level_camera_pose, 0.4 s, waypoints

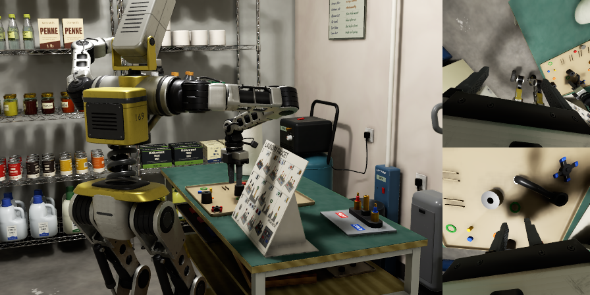R 43 503 1911, 1 100 0, 61 0 -79, 34. L -312 172 2227, 0 100 0, 91 0 -41, 110. Base. Camera 581, 0 19 98, 100 2 0
R511626728501600500561500421034 L422543807500600500591500459110 B500500500

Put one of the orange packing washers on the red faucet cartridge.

R490633734500600500562500422034
